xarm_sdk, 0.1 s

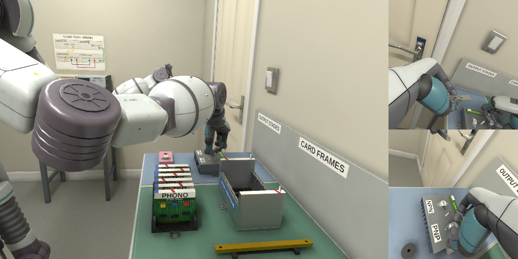R 733 72 60, -8 -6 -100, 68 73 -10, 5, tips 25 39 133, 27 73 136, 9 56 78. L 714 303 183, 21 -79 -58, -97 -26 1, 1, tips 22 -42 153, 24 -70 155, 8 -56 78. Base. Camera 531 -760 407, 14 95 -28, 99 -14 4
right.set_servo_cartesian([732.9, 72.1, 60.3, -174.4, -0.8, 136.8])
right.set_gripper_position(36)
right.move_thumb(24.5, 39.1, 133.3)
right.move_index(26.7, 73.3, 135.7)
right.move_middle(8.7, 56.0, 78.3)
left.set_servo_cartesian([713.7, 302.9, 182.9, 179.5, -54.9, -74.7])
left.set_gripper_position(5)
left.move_thumb(21.5, -41.6, 152.8)
left.move_index(24.4, -69.7, 154.6)
left.move_middle(8.5, -55.8, 78.3)
base.move(0.0, 0.0, 0.0)

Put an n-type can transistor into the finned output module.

right.set_servo_cartesian([732.8, 72.1, 55.3, -174.1, -1.2, 137.6])
right.set_gripper_position(0)
right.move_thumb(25.0, 43.9, 131.6)
right.move_index(27.3, 68.4, 133.5)
right.move_middle(8.7, 56.0, 78.2)
left.set_servo_cartesian([713.5, 303.0, 183.2, 179.4, -54.9, -74.7])
left.set_gripper_position(1)
left.move_thumb(23.2, -52.5, 149.9)
left.move_index(26.4, -59.7, 151.0)
left.move_middle(8.5, -55.8, 78.1)
base.move(-0.2, 0.0, 0.0)
